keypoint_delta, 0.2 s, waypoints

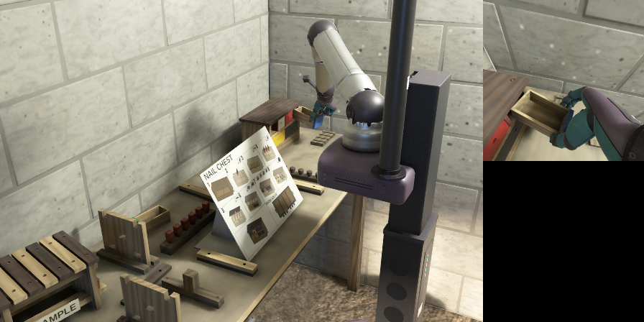R 298 787 2089, -34 89 29, 65 0 76, 53, tips 16 9 125, 23 78 126, 6 77 126, -10 43 56, -22 41 51. Base. Camera 930, -1 43 90, 100 3 0

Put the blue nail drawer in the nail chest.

R493499500515503508496502485t501513499i500494499m501494499r500499500l501500500 B500500500
